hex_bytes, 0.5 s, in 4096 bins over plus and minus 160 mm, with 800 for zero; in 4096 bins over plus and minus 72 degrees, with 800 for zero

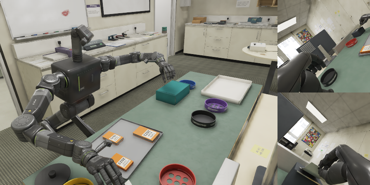R -78 531 410, 58 52 -63, 35 -86 -38, 0, tips 16 42 123, 23 52 126, 5 53 125, -12 47 120, -27 49 109. L 170 470 1166, 17 82 -55, -24 57 78, 60, tips 15 -10 124, 21 -84 125, 4 -84 125, -13 -85 121, -28 -86 109. Base. Camera 654, -1 43 90, 100 3 0

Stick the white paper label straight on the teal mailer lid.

8B4A3D5E57F280B7F9FFF800800800800800800800800800800800800800800800800800800800800800605800800800800800800800800800800800800800800800800800800
